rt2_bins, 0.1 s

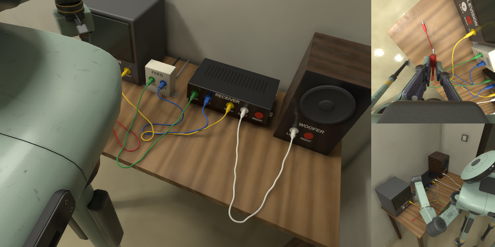R 543 89 984, 0 0 -100, 69 -72 0, 11. Base. Camera -38 -296 1447, 66 8 -75, 19 -98 6

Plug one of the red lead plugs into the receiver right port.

0 128 109 125 127 128 119 255 128 128 128
